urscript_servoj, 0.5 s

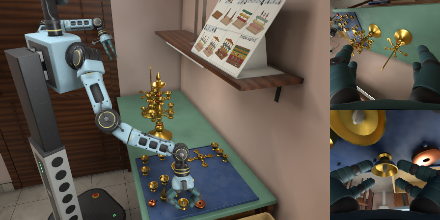R joints -18 37 41 58 16 -69 -7, 130 -725 25, -25 -32 -91, 79 -62 0, 36, tips 19 -26 111, 19 26 111, -19 26 111, -19 -26 111. L joints 116 67 -111 102 132 -72 -95, 460 199 421, -1 -59 -81, 56 66 -50, 112, tips 19 66 131, 19 -66 131, -19 -66 131, -19 66 131. Torso joints 851. Base. Camera -369 -1130 782, 63 63 -45, 71 -71 -1
servoj([-0.3109, 0.6407, 0.7198, 1.0098, 0.2848, -1.2006, -0.1194]) # right
rq_move(172) # right
set_thumb([0.019, -0.026, 0.111]) # right
set_index([0.019, 0.026, 0.111]) # right
set_middle([-0.019, 0.026, 0.111]) # right
set_ring([-0.019, -0.026, 0.111]) # right
servoj([2.0247, 1.1625, -1.9342, 1.7872, 2.3030, -1.2615, -1.6580]) # left
rq_move(0) # left
set_thumb([0.019, 0.066, 0.131]) # left
set_index([0.019, -0.066, 0.131]) # left
set_middle([-0.019, -0.066, 0.131]) # left
set_ring([-0.019, 0.066, 0.131]) # left
set_torso([0.851])
set_base([0.000, 0.000, 0.0000])

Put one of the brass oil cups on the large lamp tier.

servoj([-0.2745, 0.6582, 0.7026, 0.9141, 0.2837, -1.1383, -0.1395]) # right
rq_move(171) # right
set_index([0.019, 0.027, 0.111]) # right
set_middle([-0.019, 0.026, 0.110]) # right
set_ring([-0.019, -0.027, 0.111]) # right
